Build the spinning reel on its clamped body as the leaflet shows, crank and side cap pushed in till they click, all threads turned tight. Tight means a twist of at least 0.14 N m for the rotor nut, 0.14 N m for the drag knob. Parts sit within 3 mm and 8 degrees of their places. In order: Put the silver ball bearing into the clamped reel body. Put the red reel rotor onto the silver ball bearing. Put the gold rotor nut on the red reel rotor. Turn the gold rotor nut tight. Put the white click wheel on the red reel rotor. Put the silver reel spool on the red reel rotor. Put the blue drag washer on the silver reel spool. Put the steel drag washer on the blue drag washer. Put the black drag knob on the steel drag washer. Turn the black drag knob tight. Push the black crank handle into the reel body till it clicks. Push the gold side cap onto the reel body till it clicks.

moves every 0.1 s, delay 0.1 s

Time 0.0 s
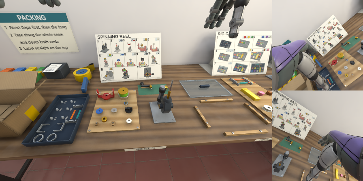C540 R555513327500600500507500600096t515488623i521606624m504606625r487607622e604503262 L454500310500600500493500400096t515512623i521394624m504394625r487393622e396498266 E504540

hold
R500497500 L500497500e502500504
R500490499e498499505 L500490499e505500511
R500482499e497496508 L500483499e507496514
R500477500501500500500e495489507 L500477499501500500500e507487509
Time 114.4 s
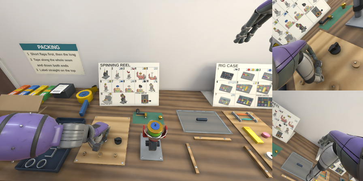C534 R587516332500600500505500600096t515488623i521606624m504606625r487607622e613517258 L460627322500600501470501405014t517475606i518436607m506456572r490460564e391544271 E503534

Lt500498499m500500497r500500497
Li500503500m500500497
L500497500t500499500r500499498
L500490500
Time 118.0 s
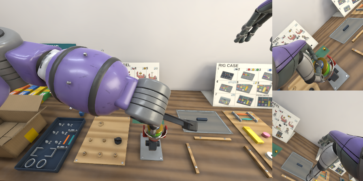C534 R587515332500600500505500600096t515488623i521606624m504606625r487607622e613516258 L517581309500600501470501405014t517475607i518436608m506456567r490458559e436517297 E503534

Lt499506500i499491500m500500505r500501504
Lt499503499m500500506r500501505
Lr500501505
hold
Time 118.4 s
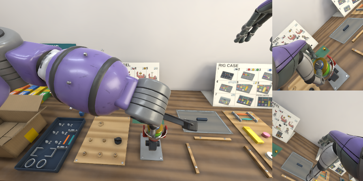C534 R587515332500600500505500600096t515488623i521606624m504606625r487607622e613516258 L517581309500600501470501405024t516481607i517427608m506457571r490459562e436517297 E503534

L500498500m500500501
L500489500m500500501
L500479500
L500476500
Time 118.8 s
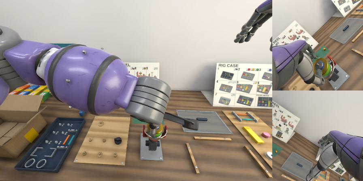C534 R587515332500600500505500600096t515488623i521606624m504606625r487607622e613516258 L517579309500600501470501405024t516480606i517426608m506457574r490460566e436516296 E503534

L500478500
L500486500e500489496
L500495500
hold
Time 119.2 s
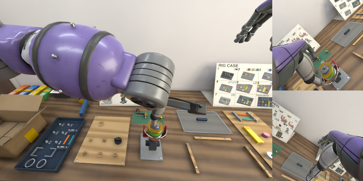C534 R587515332500600500505500600096t515488623i521606624m504606625r487607622e613516258 L517570309500600501470501405024t516480606i517426608m506457574r490460566e435511295 E503534

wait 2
Lt501501504i499497505m500500504
Lt502509513i501487514m499496522
Lt500521517i503475516m498475542
Lt499528512i506474510m499451544
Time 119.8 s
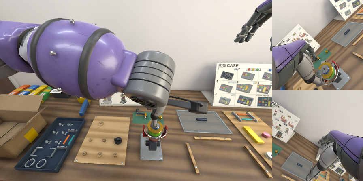C534 R587515332500600500505500600096t515488623i521606624m504606625r487607622e613516258 L517570309500600501470501405033t518485615i516418618m506456587r490460566e435510295 E503534

Lt499523505i506482503m501442529
Lt499513500m502462510
Lt499505499i502498500m502480501
hold
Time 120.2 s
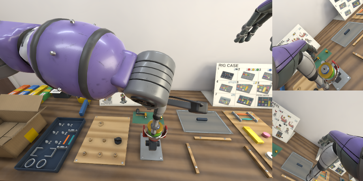C534 R587515332500600500505500600096t515488623i521606624m504606625r487607622e613516258 L517570309500600501470501405096t516511623i523395624m506401626r490460566e435510295 E503534

Li501500500m500496500
hold
hold
hold
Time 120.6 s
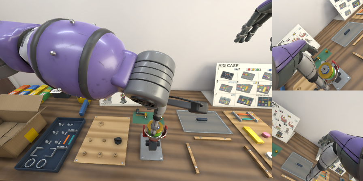C534 R587515332500600500505500600096t515488623i521606624m504606625r487607622e613516258 L517570309500600501470501405096t516512623i524396625m506394625r490460566e435510295 E503534

L493500502500499500500t500498501i500501500m500502500
L486499504500497500500t499495501i500502500m500503500
L483499504500497500500i500502500m500505500
L483498504500497500500t500492502i500498500m500501501
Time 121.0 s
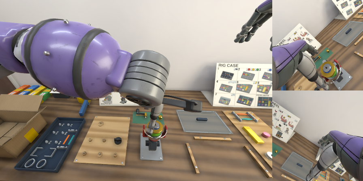C534 R587515332500600500505500600096t515488623i521606624m504606625r487607622e613516258 L514570310500600501471501404096t515510623i523400626m506395625r490460566e432511294 E503534

L483498505500497500500t500497501i500496499m500502500
L482499505500497500500t500495500i500498499m500505500
L482499505500497500500i500502499m500504499
L483500504500497500500i500505500m500505500
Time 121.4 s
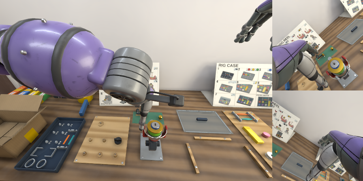C534 R587515332500600500505500600096t515488623i521606624m504606625r487607622e613516258 L507569312500600501476501403090t515504625i523399626m506399625r490460566e425512292 E503534

L484501504500497500500t500496500m500505500e486500494
L484502504500497500500t500495500i500504500m500505500e487501494
L484503504500497500500t500494500i500504500m500505500e487502494
L484506504500497500500t500495500i500505500m500505500
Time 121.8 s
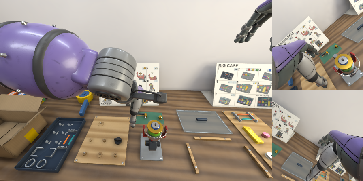C534 R587515332500600500505500600096t515488623i521606624m504606625r487607622e613517258 L499570314501600502480502402079t515499624i523404626m506406625r490460566e418512289 E503534

L485508504500497500500t500495500m500505500
L486510504500496500500t500495500i500506500m500505500
L487513504500496500500t500495500i500509500m500505500
L487515504501497500500t500496500i500510500m500505500
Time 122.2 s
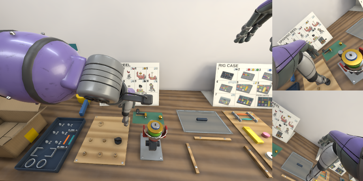C534 R587515332500600500505500600096t515488623i521606624m504606625r487607622e613517258 L493573315501600502485502401067t515493624i523410626m506411625r490460566e413515287 E503534

L488518503501497500500t500496500i500503500m500505500
L489522502500496500500t500496500i500504500m500505500
L490524503500496500500t500496500i500504500m500505500e496510500
L490524503500496500500t500496500m500505500
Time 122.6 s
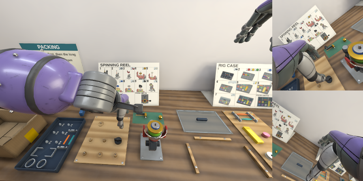C534 R587515332500600500505500600096t515488623i521606624m504606625r487607622e613517258 L487581317501600502490502400056t515488624i523418626m506417625r490460566e410520287 E503534

L490525503500497500500t500496500i500505500m500505500
L490526503500497500500t500496500i500506500m500505500
L490525503501496500500t500496500i500506500m500505500
L490526503501496500500t500496500i500506500m500505500
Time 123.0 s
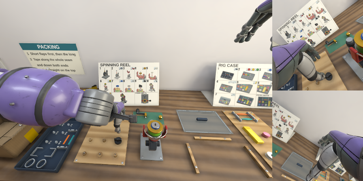C534 R587515332500600500505500600096t515488623i521606624m504606625r487607622e613516258 L483593318501600502496502400043t515483624i523425626m506424625r490460566e407528286 E503534

L490528502500496500500t500496500i500505500m500505500e499513500
L491530502500497500500t500496500i500504500m500505500
L494528502500498500500t500496500m500504500
L497525501t500496500
